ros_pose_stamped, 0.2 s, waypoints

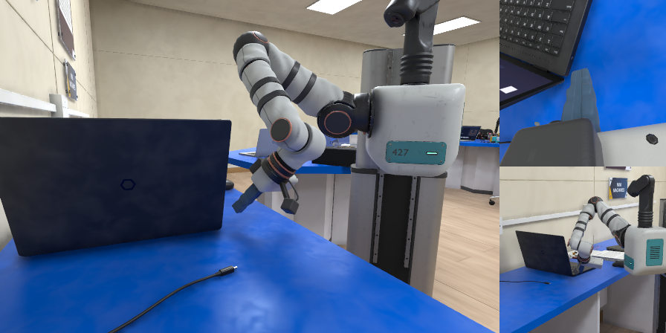R 247 -368 49, -6 -69 -72, -95 27 -18, 0. Camera 816 -149 237, -93 -32 -16, -33 95 1
pose: {position: {x: 0.2471, y: -0.3677, z: 0.0495}, orientation: {x: 0.533, y: -0.760, z: 0.285, w: 0.238}}
gripper: {position: 0.0000}

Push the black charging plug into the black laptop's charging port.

pose: {position: {x: 0.2438, y: -0.3890, z: 0.0295}, orientation: {x: 0.453, y: -0.793, z: 0.320, w: 0.252}}
